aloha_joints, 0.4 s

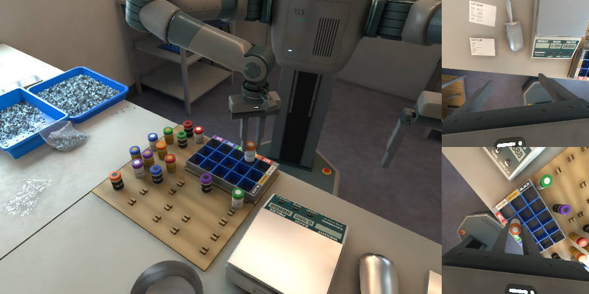R joints 102 27 -105 116 -85 77 55, 518 -83 105, 0 0 -100, 52 -86 0, 30. L joints 106 49 -93 98 -78 97 -130, 608 310 237, 0 0 -100, 0 -100 0, 128. Torso joints 598. Base. Camera 1166 76 689, -69 -27 -67, -36 93 0
[1.852, 0.858, -1.626, 1.715, -1.367, 1.698, -2.276, 1.00, 1.778, 0.480, -1.834, 2.018, -1.480, 1.341, 0.961, 0.24, 0.598, 0.000, 0.000, 0.000]

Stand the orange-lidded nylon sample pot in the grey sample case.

[1.853, 0.858, -1.626, 1.715, -1.366, 1.699, -2.276, 1.00, 1.737, 0.472, -1.872, 2.014, -1.537, 1.304, 0.973, 0.00, 0.598, 0.000, 0.000, 0.000]
